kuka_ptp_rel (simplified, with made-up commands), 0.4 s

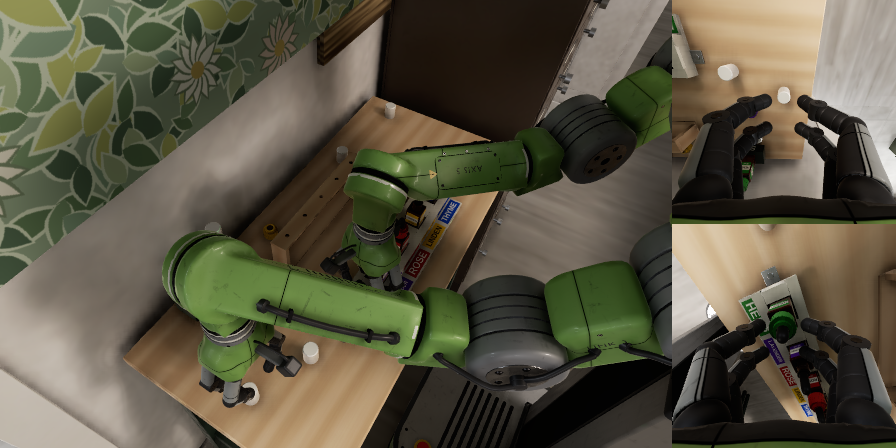R joints -48 -5 52 49 140 119 -152, 372 132 90, 0 0 -100, 94 -34 0, 38, tips 19 -27 147, 18 27 147, -18 26 146, -18 -27 147. L joints 27 -17 55 70 127 139 11, 426 373 139, 0 0 -100, -1 100 0, 28, tips 18 22 147, 18 -22 147, -18 -22 147, -18 22 147. Torso joints 834. Base. Camera 208 511 763, 32 -53 -78, -84 -54 2

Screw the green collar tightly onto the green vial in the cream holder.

R: PTP_REL {A1 -0.10, A2 -0.18, A3 0.13, A4 0.14, A5 -0.08, A6 0.14, A7 0.02}
R: GRIP(26.4)
R: SET_thumb({thumb_x 0.0, thumb_y 7.5, thumb_z 0.0})
R: SET_index({index_x 0.0, index_y -6.2, index_z 0.0})
R: SET_middle({middle_x 0.0, middle_y -4.6, middle_z 0.7})
R: SET_ring({ring_x 0.0, ring_y 6.2, ring_z 0.6})
L: GRIP(27.4)
